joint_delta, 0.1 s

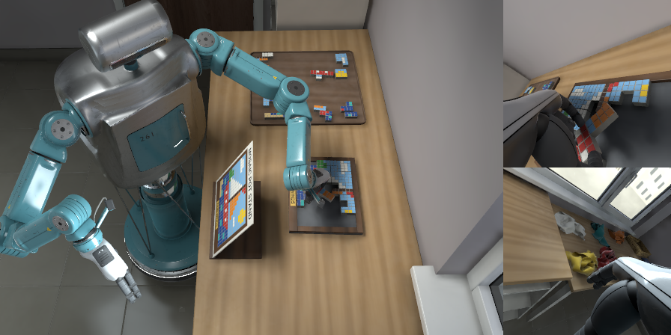R joints 48 56 -13 125 56 -102 36, 474 -330 230, 0 0 -100, 100 0 0, 96, tips 15 -12 123, 21 106 124, 4 106 125. L joints 79 30 -81 75 52 -115 141, 544 295 52, -1 0 -100, 18 -98 0, 26, tips 16 -18 107, 16 -74 108, 6 -45 63. Torso joints 289. Base. Camera 1015 -354 1299, -45 36 -82, 65 76 -2

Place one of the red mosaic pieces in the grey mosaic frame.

R501500501500502499500500 L530412474295589498617485t501489497i501511497m500500500 B500500500
